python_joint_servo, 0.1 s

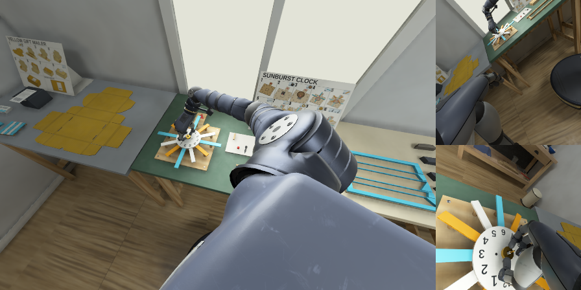R joints 34 46 -34 61 92 -79 -92, 512 -374 48, 0 -1 -100, 11 99 -1, 9, tips 17 29 106, 18 64 108, 6 43 69, -10 40 61, -21 40 55. L joints -46 56 51 122 103 -85 -63, 283 399 232, 0 0 -100, -35 94 0, 96, tips 15 29 113, 21 -122 113, 4 -123 115, -12 -123 111, -29 -118 91. Torso joints 788. Base. Head -54 55. Camera 92 -58 699, 34 -46 -82, -81 -59 0
right.servo_j([0.587, 0.808, -0.598, 1.057, 1.613, -1.375, -1.604])
right.gripper.move(0.009)
right.move_thumb(0.017, 0.029, 0.106)
right.move_index(0.018, 0.064, 0.108)
right.move_middle(0.006, 0.043, 0.069)
right.move_ring(-0.010, 0.040, 0.061)
right.move_little(-0.021, 0.040, 0.055)
left.servo_j([-0.795, 0.977, 0.886, 2.133, 1.806, -1.489, -1.098])
left.gripper.move(0.096)
left.move_thumb(0.015, 0.029, 0.113)
left.move_index(0.021, -0.122, 0.113)
left.move_middle(0.004, -0.123, 0.115)
left.move_ring(-0.012, -0.123, 0.111)
left.move_little(-0.029, -0.118, 0.091)
torso.move(0.788)
base.move(0.000, 0.000, 0.000)
head.move(-0.939, 0.960)

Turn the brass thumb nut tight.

right.servo_j([0.391, 0.911, -0.528, 1.296, 1.579, -1.033, -1.133])
right.gripper.move(0.000)
right.move_thumb(0.018, 0.035, 0.103)
right.move_index(0.020, 0.056, 0.104)
right.move_middle(0.006, 0.043, 0.066)
right.move_ring(-0.010, 0.040, 0.058)
right.move_little(-0.021, 0.040, 0.053)
left.servo_j([-0.795, 0.977, 0.881, 2.132, 1.803, -1.485, -1.100])
left.move_middle(0.004, -0.123, 0.114)
left.move_little(-0.029, -0.120, 0.090)
torso.move(0.790)
head.move(-0.937, 0.959)
